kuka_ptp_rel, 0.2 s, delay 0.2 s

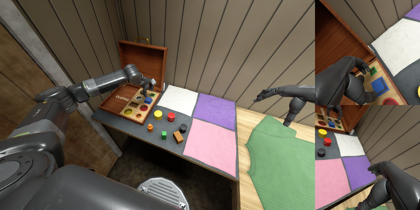R joints 68 69 -48 110 88 -75 2, 451 -299 1101, 0 0 -100, 82 57 0, 96, tips 15 -12 123, 21 106 124, 4 106 125, -13 107 122, -28 104 102. L joints 66 49 -70 92 52 -60 38, 570 252 936, 0 0 -100, -99 13 0, 53, tips 15 -12 124, 24 -80 125, 6 -81 125, -10 -40 66, -22 -39 59. Torso joints 341. Base. Head 18 48. Camera 73 24 1430, 63 21 -75, 31 -95 0

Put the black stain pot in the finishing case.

L: PTP_REL {A1 0.42, A2 -0.67, A3 -0.79, A4 2.36, A5 2.06, A6 0.63, A7 -3.72}
L: GRIP(57.3)
